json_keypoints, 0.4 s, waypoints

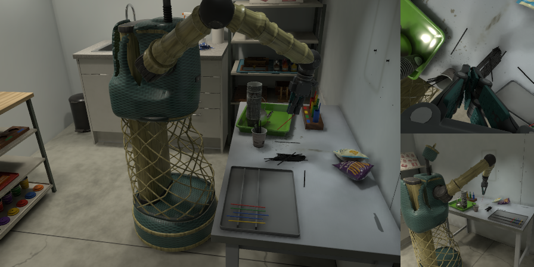R 706 -107 205, -19 1 -98, 50 -86 -11, 3. Base. Camera 874 -1502 778, -37 82 -45, 92 39 -4
{"arm": {"points": [729.7, -107.4, 322.6, 700.6, -96.6, 206.1, 712.2, -116.4, 203.6]}, "base": [0.0, 0.0, 0.000]}

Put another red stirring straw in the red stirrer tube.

{"arm": {"points": [721.0, -14.8, 344.0, 704.1, 3.5, 226.0, 717.3, -16.7, 223.5]}}
